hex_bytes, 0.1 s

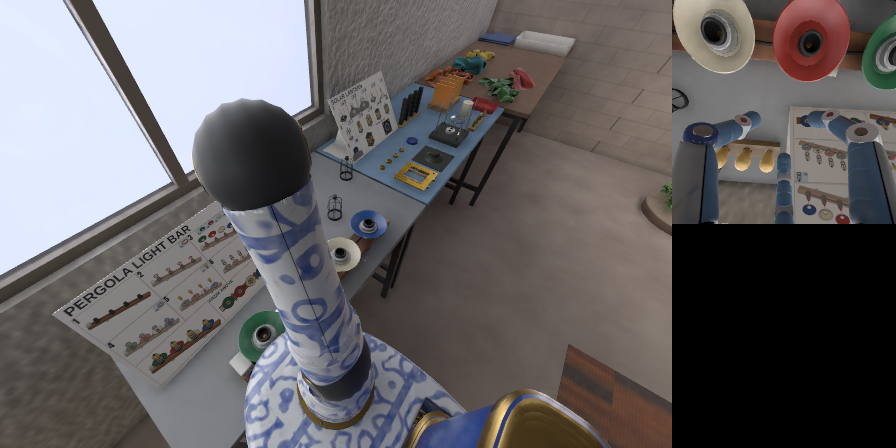R -147 583 452, -1 100 2, -89 0 -46, 61, tips 0 -38 147, 34 19 147, -33 19 146. Base. Camera 1601, 0 76 65, 100 0 0

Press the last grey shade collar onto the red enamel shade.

7A391A7638078177CF90D800800800800800800800800800800800800
